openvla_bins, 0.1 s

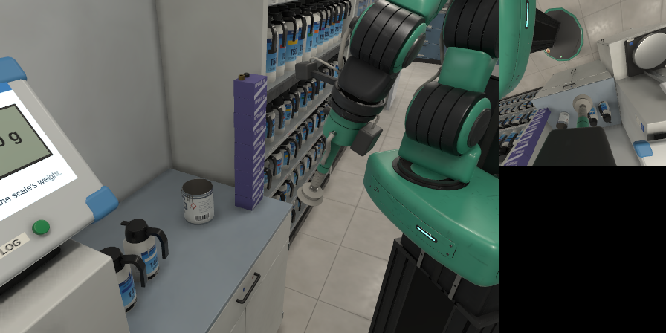R 100 48 589, -21 72 66, -65 40 -64, 40. Camera 816, 1 -87 -49

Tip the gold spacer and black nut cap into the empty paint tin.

128 121 124 128 128 128 255
